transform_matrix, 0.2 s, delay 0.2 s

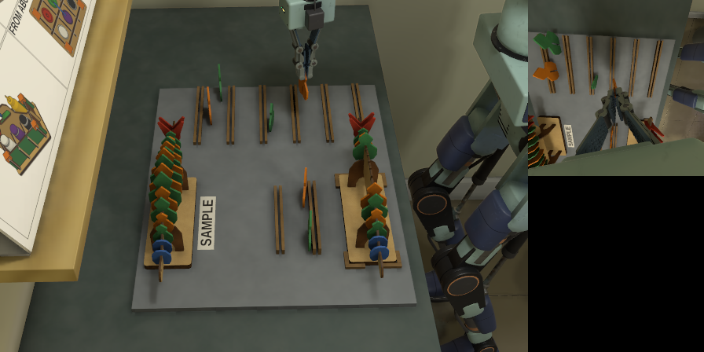R 475 -47 163, 0 1 -100, -97 -23 0, 3. Base. Camera 672 1150 1097, -6 -69 -72, -99 10 -1
matrix: 0.227 -0.974 0.001 0.475 -0.974 -0.227 0.005 -0.047 -0.005 -0.003 -1.000 0.163; gripper: 0.003
base: 0.000 0.000 0.000

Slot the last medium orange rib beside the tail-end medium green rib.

matrix: 0.515 -0.857 -0.012 0.456 -0.857 -0.515 0.006 0.003 -0.011 0.007 -1.000 0.198; gripper: 0.000
